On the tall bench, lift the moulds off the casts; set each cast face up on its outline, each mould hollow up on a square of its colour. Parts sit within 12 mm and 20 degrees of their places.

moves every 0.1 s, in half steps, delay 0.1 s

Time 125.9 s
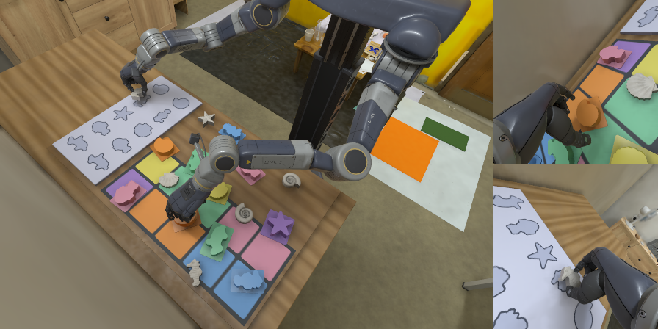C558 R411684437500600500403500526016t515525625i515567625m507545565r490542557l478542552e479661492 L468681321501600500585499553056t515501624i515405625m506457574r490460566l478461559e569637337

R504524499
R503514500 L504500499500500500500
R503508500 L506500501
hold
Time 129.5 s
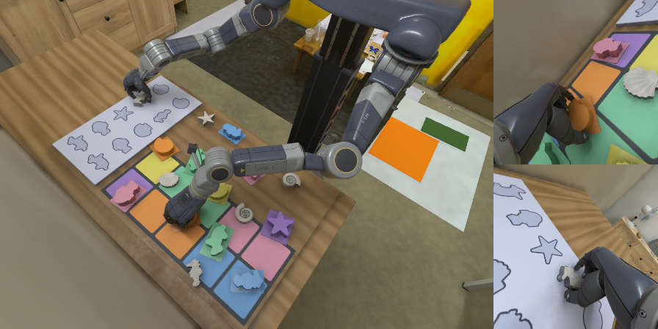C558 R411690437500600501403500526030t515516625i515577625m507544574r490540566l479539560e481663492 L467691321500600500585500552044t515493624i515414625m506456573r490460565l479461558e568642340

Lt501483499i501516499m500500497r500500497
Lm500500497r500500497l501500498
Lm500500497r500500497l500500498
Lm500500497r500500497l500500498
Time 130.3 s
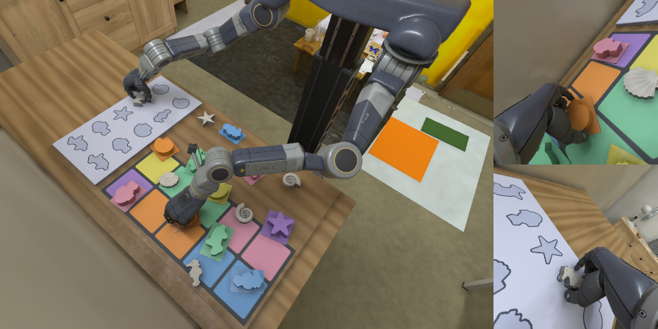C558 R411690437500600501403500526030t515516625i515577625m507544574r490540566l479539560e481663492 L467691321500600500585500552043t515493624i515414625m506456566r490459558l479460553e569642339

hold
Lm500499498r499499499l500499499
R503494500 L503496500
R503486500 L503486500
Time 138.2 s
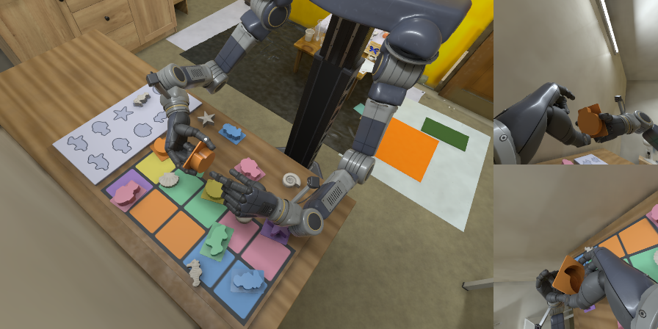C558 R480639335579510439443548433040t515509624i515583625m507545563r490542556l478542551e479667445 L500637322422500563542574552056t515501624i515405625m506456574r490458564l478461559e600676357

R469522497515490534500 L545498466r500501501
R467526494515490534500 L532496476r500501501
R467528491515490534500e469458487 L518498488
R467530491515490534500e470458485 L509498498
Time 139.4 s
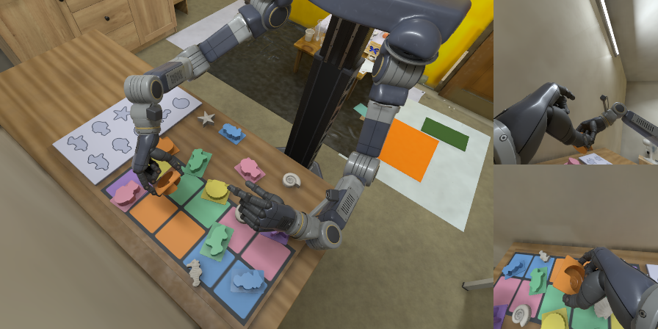C558 R457662330553580472431521431040t515509624i515583625m507545563r490542556l478542551e466645434 L507637316422500563542574552056t515501624i515405625m506456574r490460566l478461560e602676356

R470532488513490536500
R471532490513492536500
R471532490515492534500e501476479
R471534490515490534500e502476477
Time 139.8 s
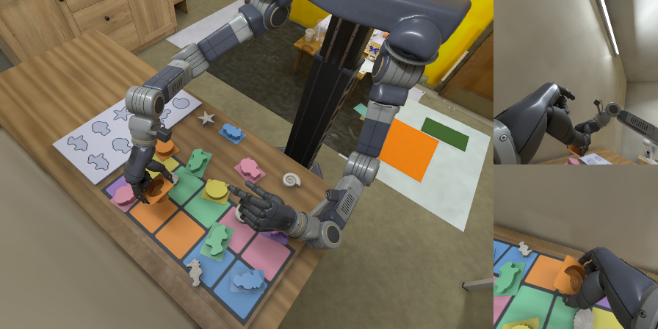C558 R450670328532594485432511428040t515509624i515583625m507545563r490542556l478542551e465641430 L507637316422500563542574552056t515501624i515405625m506456574r490460566l478461560e602676356

R472534491515490534500
R477540493515492534500 L501500502
R482544494512492531500
R489548496510492525500
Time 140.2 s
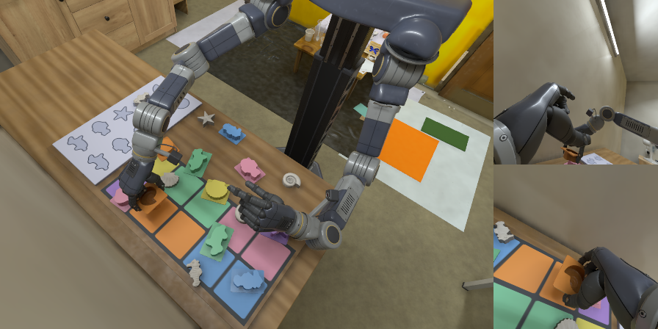C558 R443679326508600497435503424040t515509624i515583625m507545563r490542556l478542551e467639426 L507637316422500563542574552056t515501624i515405625m506456574r490460566l478461560e602676356

R494546499507496518500
R498544501
R500538503500500503500
R501530502
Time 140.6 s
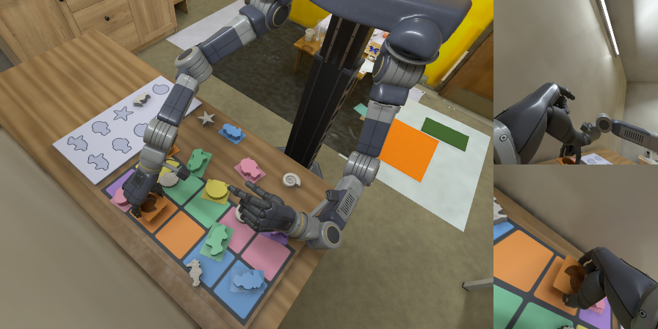C558 R442689326500600500437500422040t515509624i515583625m507545563r490542556l478542551e469642425 L507637316422500563542574552056t515501624i515405625m506456574r490460566l478461560e602676356

R503520500
R503512503
hold
R501500502
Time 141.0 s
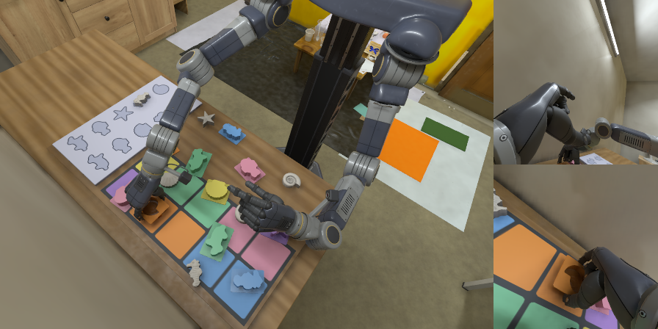C558 R442693326500600500437500422040t515509624i515583625m507545563r490542556l478542551e470643425 L507637316422500563542574552056t515501624i515405625m506456574r490460566l478461560e602676356

hold
R501498502
hold
Rt500507500i500493500
R503500503t500499500i500499500
R503502503t500499500i500501500
Rt500498500i500503500
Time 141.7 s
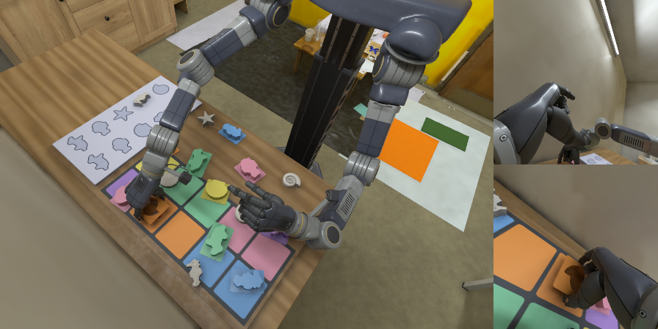C558 R442693325500600500437500422043t515507624i515584625m507545563r490542556l478542551e470644425 L507637316422500563542574552056t515501624i515405625m506456574r490460566l478461560e602675356

Rt500497500i500504500
Rt500493500i500508500m500499503r500499502l500499501
Rt500488500i500513500m500499507r500499504l500498504
Rt500491500i500510500m500498507l500499503
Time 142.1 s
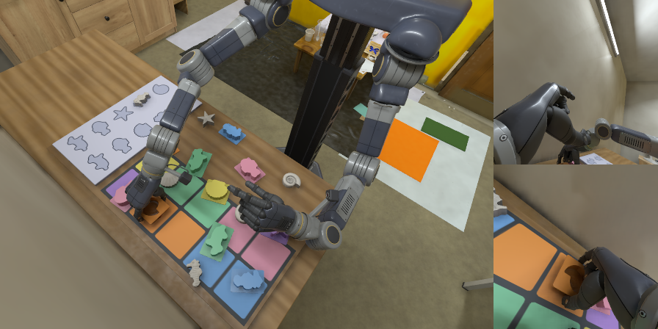C558 R442693326500600500437500422052t515501624i515591626m507544565r490542557l478541552e470644425 L507637316422500563542574552056t515501624i515405625m506456574r490460566l478461560e602675356

Rt500496500m500500506r500499506l501498503
Rm500500505l501498503
R501494502r500499505l501499503
R501486502r500500502
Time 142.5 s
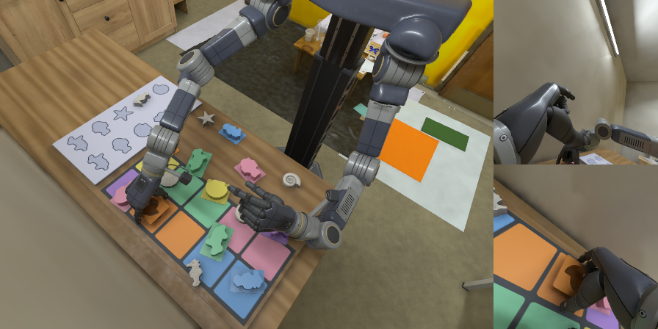C558 R442693326500600500437500422062t515494624i515599625m507543573r490540564l478538557e470644425 L507637316422500563542574552056t515501624i515405625m506456574r490460566l478461560e602675356

R501472502r500500502l501500501e492484496
R500458503l500500501e489478496
R500452510500504500500e488480502
R502454524500512500500l500501501
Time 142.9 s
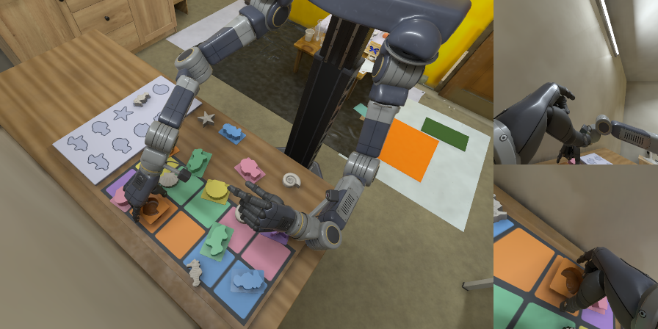C558 R442687326500600500437500423062t515495624i515599625m507543574r490540566l479538559e468640425 L507637316422500563542574552056t515501624i515405625m506456574r490460566l478461560e602676356

R501464546500522500500t500506500i500495500
R500476564500528500500
R501488581502532499500i500496500
R500496592502534499500t500504500i500497500
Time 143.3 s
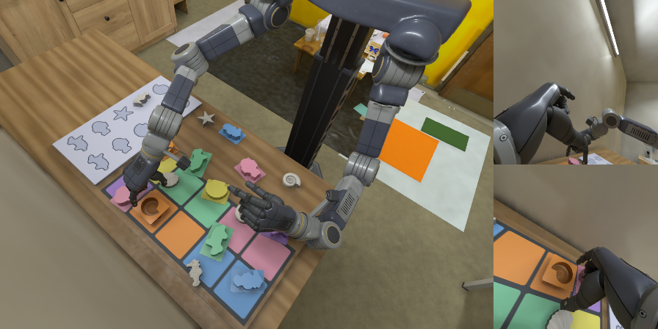C558 R442680336500600500424500435054t515500624i515594626m507543574r490540566l479539559e464642434 L507637316422500563542574552056t515501624i515405625m506456574r490460566l478461560e602676356

R501502600500534500500t499500500i500499500
R502504604500534500500t500499500e493526565
R502502604502534499500
R501502602502534499500
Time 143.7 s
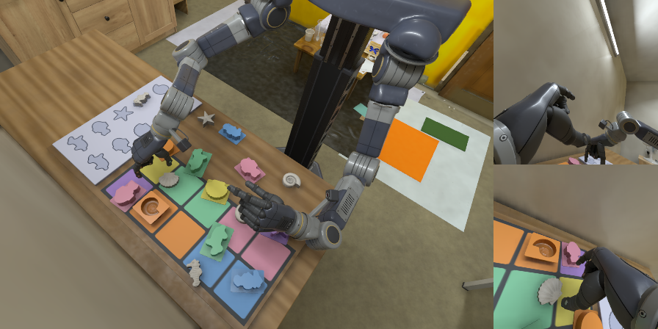C558 R442680358500600499410499456052t515501624i515593626m507543574r490540566l479539559e463649449 L507637316422500563542574552056t515501624i515405625m506456574r490460566l478461560e602676356

R501504597502534499500
R501504587502532499500
R503502570503530500500e507512531
R503502552503526500500
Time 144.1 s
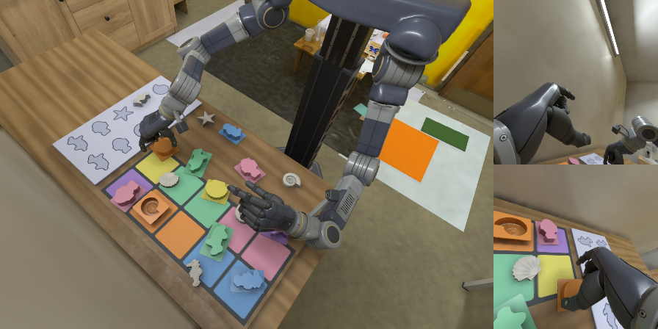C558 R442680377500600499402500480053t515500624i515593626m507543574r490540566l479539559e465654459 L507637316422500563542574552056t515501624i515405625m506456574r490460566l478461560e602676356

R502502532502516499500
hold
R500498503500502500500
hold
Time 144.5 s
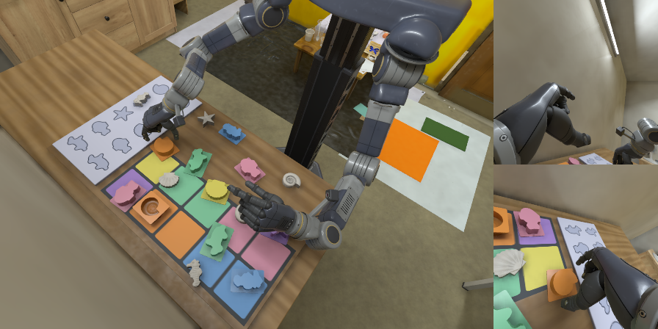C558 R442681383500600500401500490053t515500624i515593626m507543574r490540566l479539559e466655460 L507637316422500563542574552056t515501624i515405625m506456574r490460566l478461560e602676356

hold
R503510500501500502500
R502524499
R502536499
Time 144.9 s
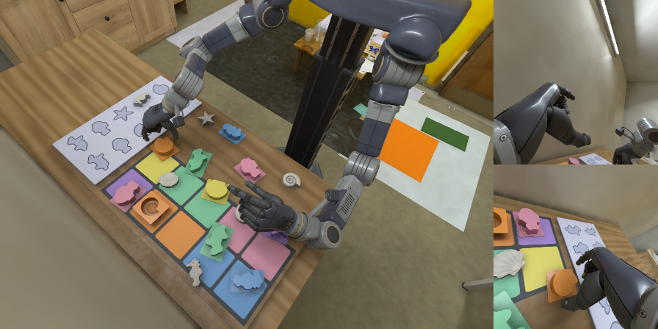C558 R442682383500600500400500490053t515500624i515593626m507543574r490540566l479539559e466656460 L507637316422500563542574552056t515501624i515405625m506456574r490460566l478461560e602676356

R501540502
R501532502
R501522502t500505500i500497500
R501512502t500513500i500489500
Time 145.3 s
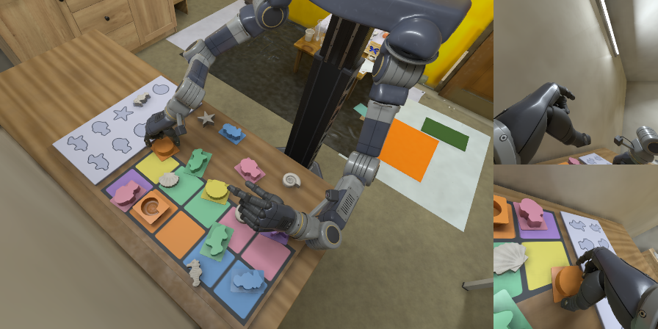C558 R442690382500600500400500490053t515500624i515593626m507543574r490540566l479539559e469659462 L507637316422500563542574552056t515501624i515405625m506456574r490460566l478461560e602676356

R501506502i500489500
Rt500510500i500489500
Rt500502500i500498500r500500499
Rt501508500i501493500m500500498r500500497l500500498
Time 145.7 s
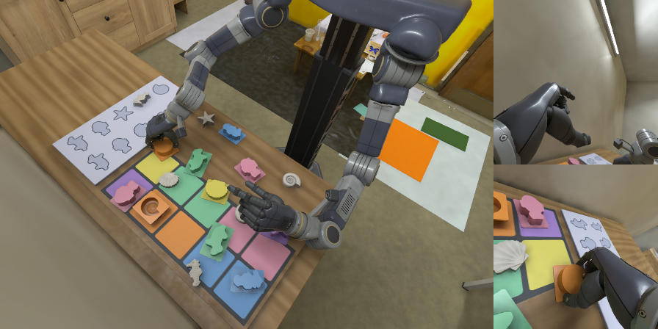C558 R442691382500600500400500490040t515509624i515585626m507543574r490540566l479539559e469660462 L507637316422500563542574552056t515501624i515405625m506456574r490460566l478461560e602676356

Rt501514499i502488499m500500497l501500497
Ri501487499m500500497r500500497
Rt501515499i501485499m500500497r500500497l501501497
R503498500m500500497r500500497
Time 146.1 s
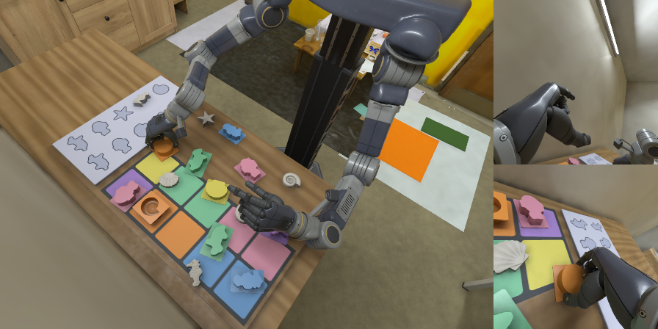C558 R442691382500600500400500490039t515510624i515584625m507543570r490540562l479540556e469660462 L507637316422500563542574552056t515501624i515405625m506456574r490460566l478461560e602676356

R503490500m500500497r500500497l500500498e492490496
R501480502t501515499m500500497r500501497l500500498
R501464502
R501452502499500498500m500500497r500501497l500501498
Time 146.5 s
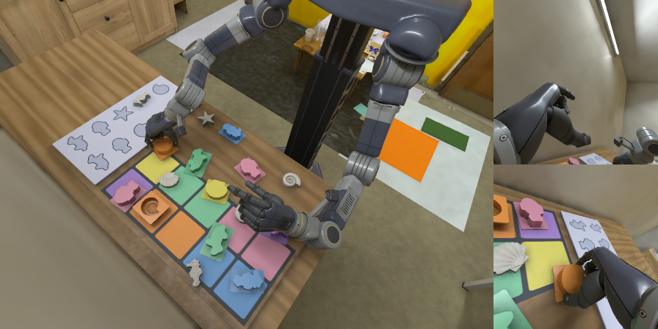C558 R442687382500600500400500490039t515510624i515584625m507543567r490541559l479540553e467658461 L507637316422500563542574552056t515501624i515405625m506456574r490460566l478461560e602676356

R504448502494500492500
R508450501487498487500
R510458500482498481500m500501498r500501499l500501499
R512468498477498475500e503504513
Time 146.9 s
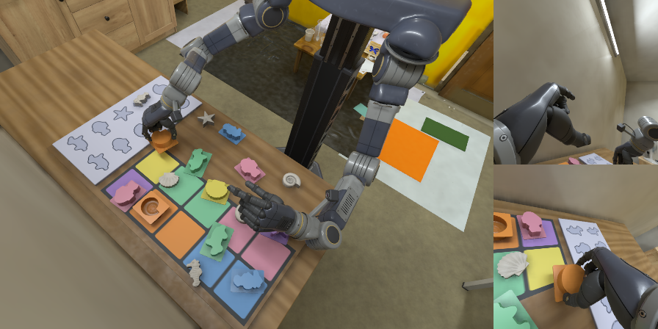C558 R443677382509599492401508489039t515510625i515584625m507544564r490541557l478541552e466656461 L507637316422500563542574552056t515501624i515405625m506456574r490460566l478461560e602676356

R517478496476498473500e508510517
R520482496474498475500r499501499e513516513
R519484495474498475500e516522513
R521486494474498475500e519522511
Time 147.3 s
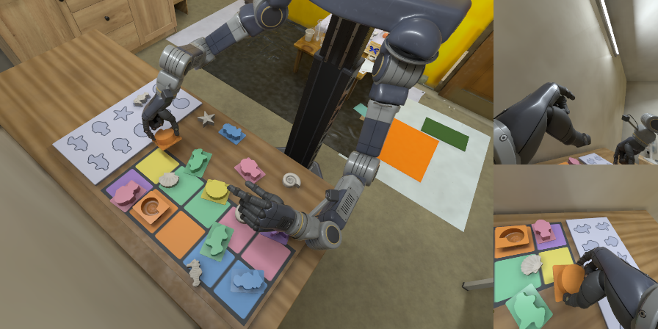C558 R448673380529592474404525484039t515510625i515584625m507544563r490542556l478542551e469659465 L507637316422500563542574552056t515501624i515405625m506456574r490460566l478461560e602676356

R521486494474498475500e520522509
R522486495476498473500e519522508
R522486495476498473500e521522506
R522486495476498473500e523522507
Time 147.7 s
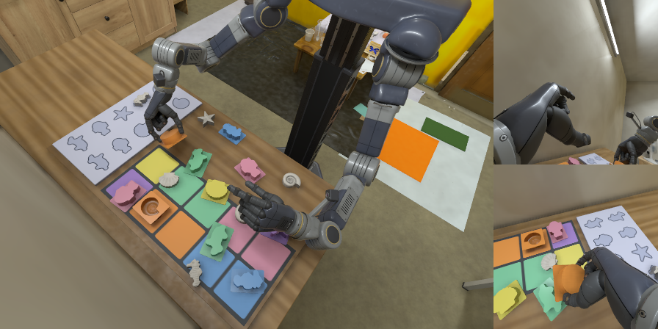C558 R453669378546578458411540477039t515510625i515584625m507544563r489542556l478542551e473664467 L507637316422500563542574552056t515501624i515405625m506456574r490460566l478461560e602676356

R521488494474498475500e525524505
R521488494474498475500
R521488494476498473500
R523488494476498473500 L501498504t500504500i500497500
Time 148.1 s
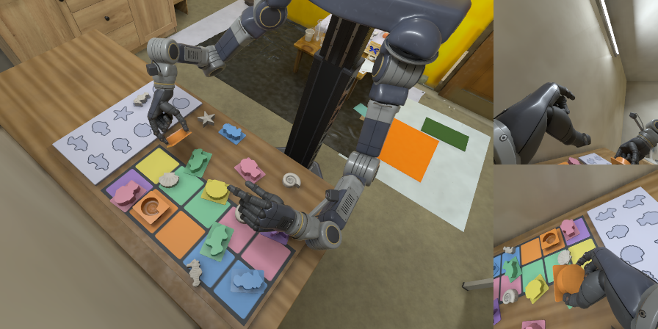C558 R457666376561558446421551467039t515510625i515584625m507544563r489542556l478542551e479670468 L507637316422500563542574552056t515501624i515405625m506456574r490460566l478461560e602676356

R523488494474498475500 L497500513504498492500
R522488492474498475500 L490504526509496482500
R522488492476498473500 L480510542513496474500
R523488494476498473500 L471514557516494469500
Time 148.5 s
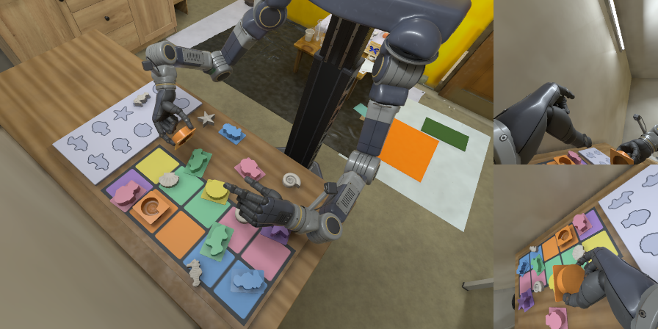C558 R462663373571534438432559455039t515510625i515584625m507544563r489542556l478542551e486675467 L504639322421506561549566557062t515505624i515402625m506456574r490460566l478461560e605678359

R525490493473498473500 L467518568516492466500
R524490491473498473500 L464518576518492465500e525510518
R524488491474498475500 L460518578519494466500
R524488491475498476500 L460520578518494468500
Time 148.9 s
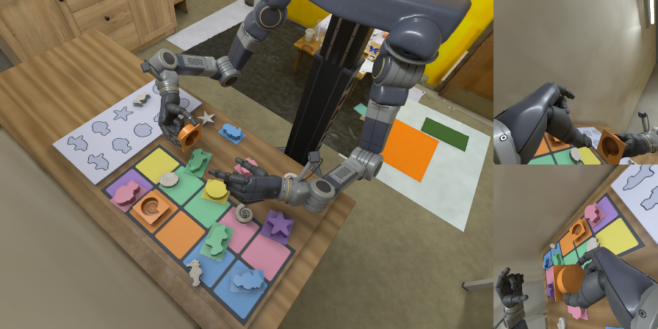C558 R468659371576507435445561442039t515510625i515584625m507544563r489542556l478542551e494680466 L496643337421518559560543568062t515505624i515402625m506456574r490460566l478461560e610680364

R524490491476498473500 L460522578516494466500
R525490490476498473500 L462520577518494465500
R524490491474498475500 L466518569518492465500
R519492492474498475500 L468514559516492466500
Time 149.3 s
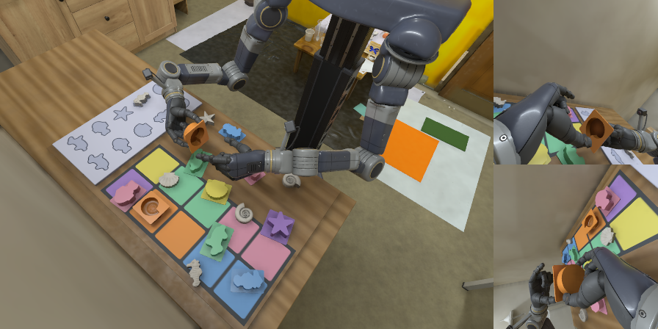C558 R472656369575480438458559430039t515510625i515584625m507545563r489542556l478542551e502683465 L487649354425530558565518574062t515505624i515402625m506456574r490460566l478461560e607680363

R515494496480500478500 L477510544515492470500
R512496496485500484500 L485508530512494477500
R509498498491500492500 L493504513
L498500504502500496500
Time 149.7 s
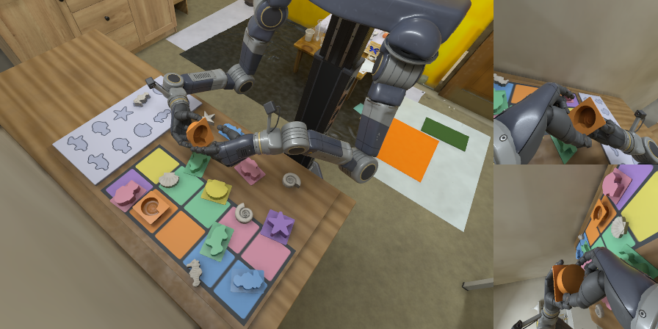C558 R474655368572463441466554423039t515510625i515584625m507544563r489542556l478542551e507685464 L483651361428537558563501578062t515505624i515402625m506456574r490460566l478461560e601678360

hold
R501498502 L503500500500500500500
L501500502
L497504505502498499500
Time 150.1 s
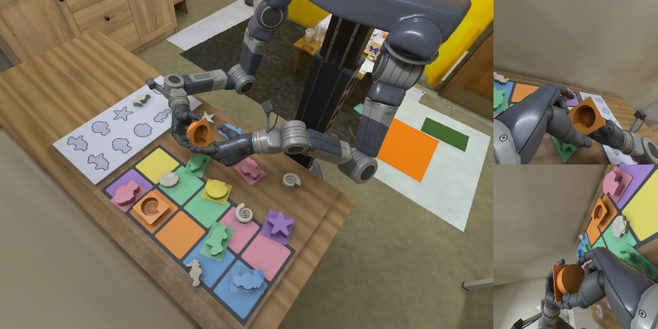C558 R474655368572463441466554423039t515510625i515584625m507545563r489542556l478542551e507685464 L483651360428537558563500578062t515505624i515402625m506456574r490460566l478461560e601678360

L489508512505498496500
L483512517
L479510519
L483508517
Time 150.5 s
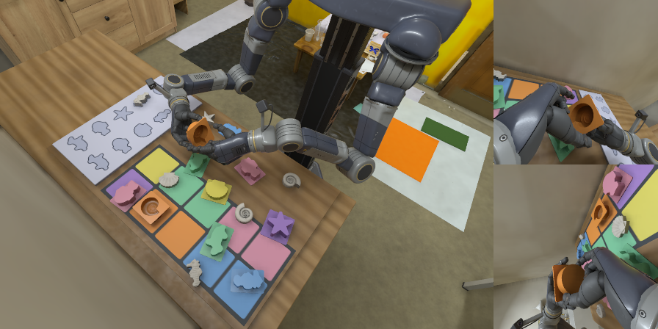C558 R474655368572463441466554423039t515510625i515584625m507544563r489542556l478542551e507685464 L479653363428537559562497578062t515505624i515402625m506456574r490460566l478461560e598678360

L487506513t500496500i500504500
L495502507t500488500i500512500
L501500504t500488500i500511500
Lt500489500i500511500
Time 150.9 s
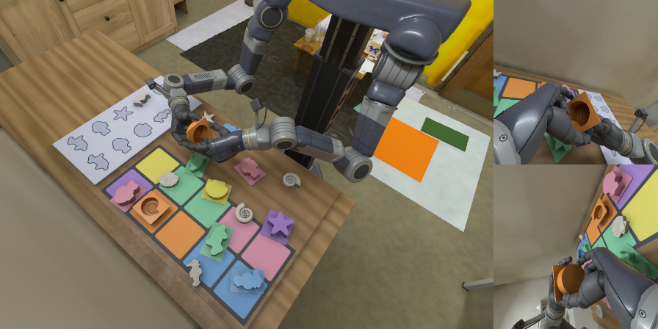C558 R474655368572463441466554423039t515510625i515584625m507544563r489542556l478542551e507685464 L477654365428537559562498578047t515496625i515412626m506456574r490460566l478461560e597678361

Lt500502500i500511500
Lt500496500i500504500l501500499
Lt500489500i501507500m500500497r500500497l501500498
L501498502t501482500i502510500l501500497
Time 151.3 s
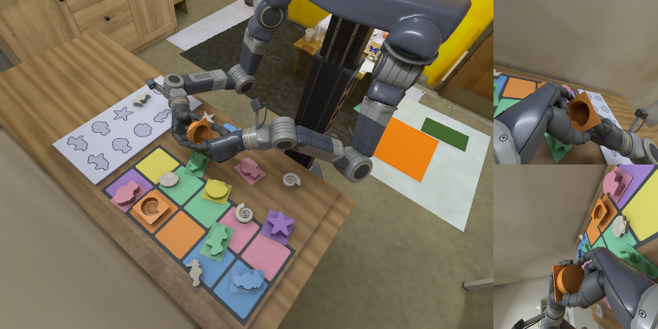C558 R474655368572463441466554423039t515510625i515584625m507544563r489542556l478542551e507685464 L477654365428537559562498578044t515494624i515415625m506456573r490460565l479461559e597678361

Lt501484500i501511500m500500497r500500497
Rt501512499i501489499 Lt501484499i501514499m500500497r500500497l501500497
R504498499t500504500i500496500 L504498499m500500497r500500497
Rt500499500i500501500 L506498498m500500497r500500497l501499498
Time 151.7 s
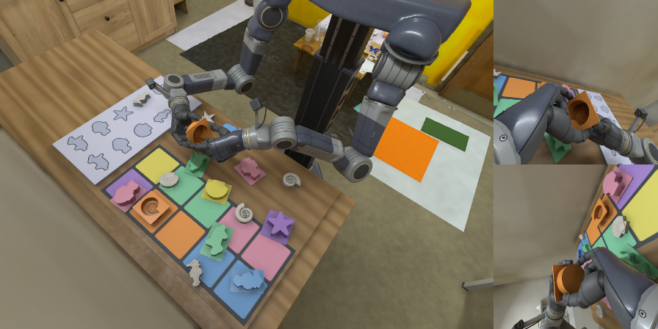C558 R474655368572463441466554423040t515510625i516585625m507545563r489542556l478542551e507685464 L477654365428537559562497578041t515492624i515416625m506456569r490460561l479461555e597678361

R506498501t500498500i500502500 L506496498m500500497r500500497l500500498
R507498499t500497500i500503500 L506496498
R506498498t500496500i500503500 L506496498m500500497r500499498l500500498
Rt500493500i500506500m500499505r500500503l501498502 L506496498
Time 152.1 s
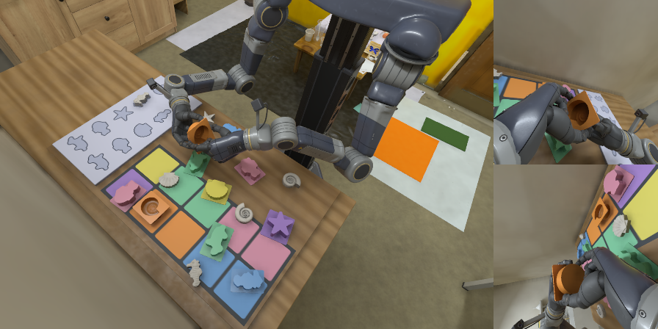C558 R475655368572463441466554423045t515507625i515589625m507544563r489542556l478542551e508685464 L478654365428537558562498578041t515492624i515416625m506456566r490460558l479461553e597678361

R500500503i500504500m500499506r500499504l500499503 L506496498
R493502508m500500506r500498507l501498506 L507496497m500499498r499499499l500499499
R483508517m500500506r500500504e486496509 L512494493
R473512524m500500505r500500504l500500502e485494510 L514492489
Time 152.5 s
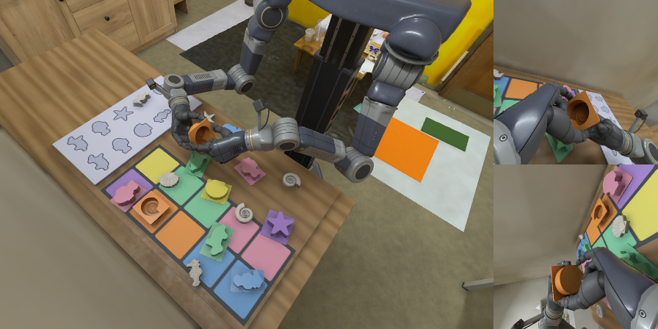C558 R473656369572463441466554423052t515501625i515592625m507544570r490541562l479539557e507684464 L479653363428537558562498578041t515491624i515416625m506455563r490458557l479460552e598678361

R461512534l500500502 L511496481495500494500r500499499l500499499
R453510543500498500500r500500502 L506500472487500484500
R441508551m500500501 L497508458481500477500e482462445
R436506554500500500500r500499501l501500501 L490514449477500472500
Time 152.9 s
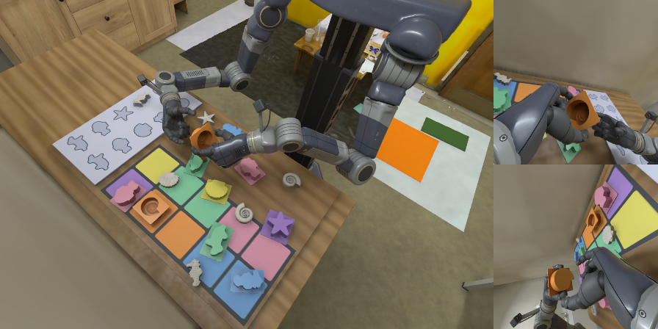C558 R463658378572463442466555423052t515501625i515592625m507543574r490541565l478539558e502683466 L480654357432549555562498578041t515491624i515416625m506455563r490458556l478459551e597673354

R447500546 L483522441476500470500
R466498531r500499501 L479526440475502472500
R484498515 L478528438475502472500
L478528435475500472500
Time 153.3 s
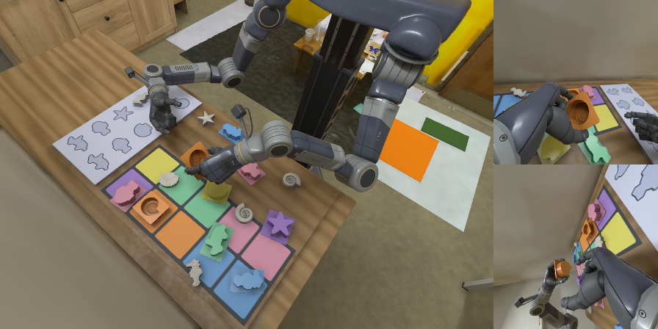C558 R454659385572463442466555423052t515501625i515592625m507543574r490540566l479539559e497680467 L476661343446572544562498578041t515491624i515416625m506455563r490458556l478459551e589663343

L477528434475500472500
L476528435476500470500e456440471
R503498500 L477528436476500470500e454440478
L477530436475500472500e452444488
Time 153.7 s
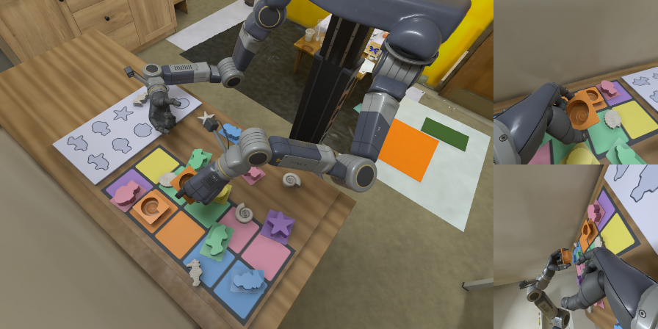C558 R454659385572463442466555423052t515501625i515592625m507543574r490540566l479539559e497680467 L471668328465589530563499578041t515491624i515416625m506455563r490458556l478459551e580650337

L477530436475500472500
L475530438475500472500
L479534445475500472500t502486499r500499499l500499500
L482540453475500472500
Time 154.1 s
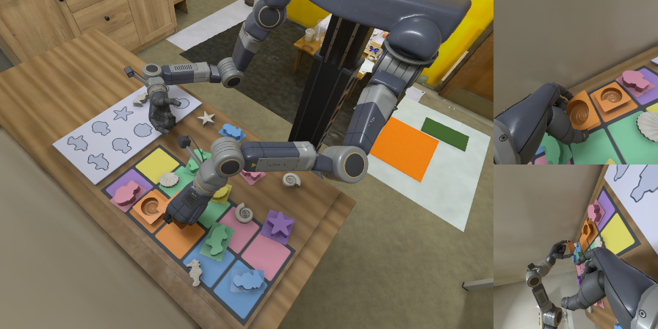C558 R454659385572463442466555423052t515501625i515592625m507543574r490540566l479539559e497680467 L466676314486598513563499578041t515491624i515416625m506455563r490457556l478459551e568639339

L487544464477500478500
L491546476483500483500
L498546488490500490500
L502542499
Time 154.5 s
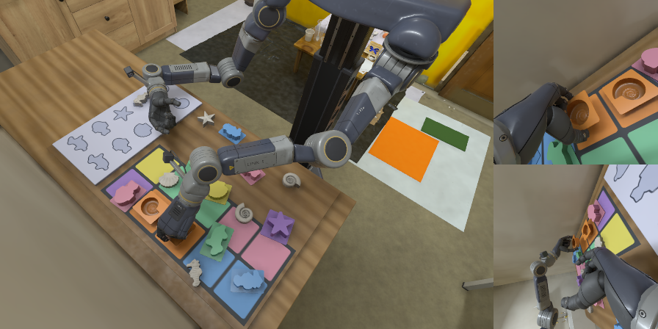C558 R454659385572463442466555423052t515501625i515592625m507543574r490540566l479539559e497680467 L464686307500600500563500578041t516491624i515416625m506455563r490457556l478458551e559636345

L504536502
L503526500
L503516500
L504508502
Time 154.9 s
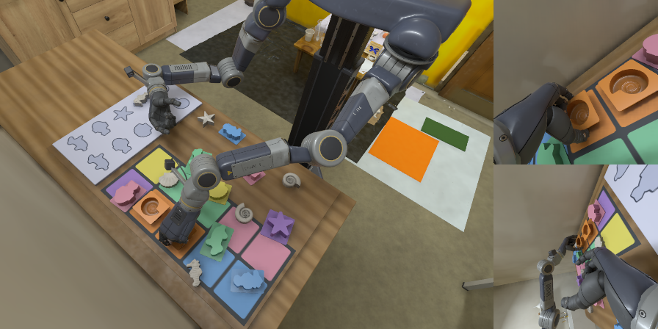C558 R454659385572463442466555423052t515501625i515592625m507543574r490540566l479539559e497680467 L464692307500600500563500578041t516491624i515416625m506455563r490457556l478458551e559638346

hold
hold
L503498500
hold
hold
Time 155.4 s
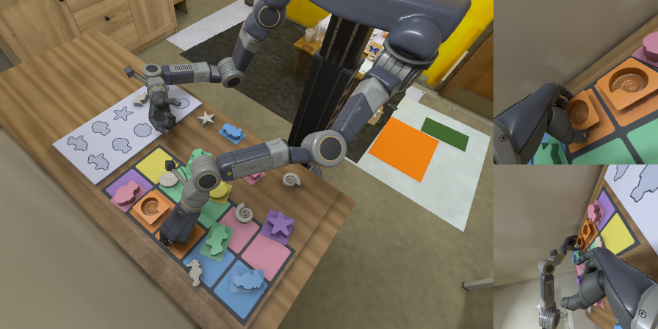C558 R454659385572463442466555423052t515501625i515592625m507543574r490540566l479539559e497680467 L464693307500600500563500578041t516491624i515416625m506455563r490457556l478458551e558638346

hold
hold
R504498499 L506498501
hold
hold
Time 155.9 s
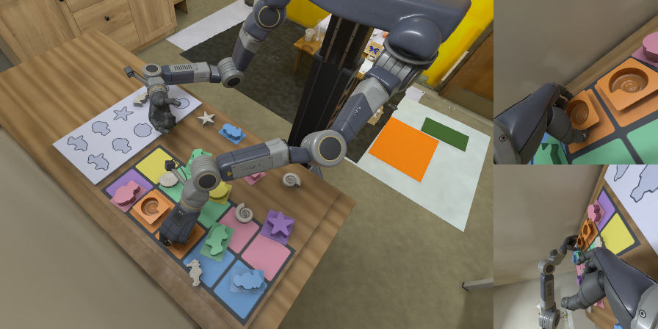C558 R454659385572463442466555423052t515501625i515592625m507543574r490540566l479539559e497680467 L464693307500600500563500578041t516491624i515416625m506455563r490457556l478458551e559638346

R506498501
hold
hold
L504500502t500493500i500507500
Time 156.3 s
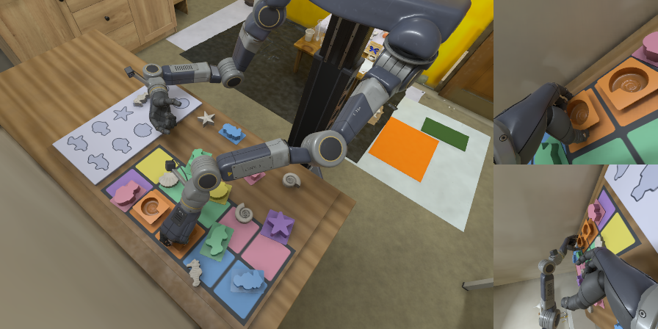C558 R454659385572463442466555423052t515501625i515592625m507543574r490540566l479539559e497681467 L464693307500600500563501578042t516492624i515415625m506455563r490457556l478458551e559638346

Lt499500500i500501500
Lt500501500i500499500
L504502499t500502500i500498500
Lt500503500i500497500
Lt500507500i500492500m500501503r500501502l500501501
Lt500511500i500488500m500501507r500504503l501503503
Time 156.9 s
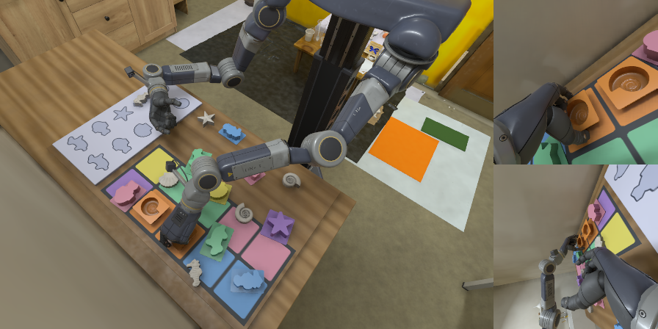C558 R454659385572463442466555423052t515501625i515592625m507543574r490540566l479539559e497681467 L464693307500600500563500578049t516496624i515411625m506455563r490457556l478458551e559639346

R503498500 L504496502t499509500m500502507r500501505l500501504
Lm500500506r500501504l500500505
Lm500500505r500499505l501501505
Rt500503500i500496500 Lr500501505
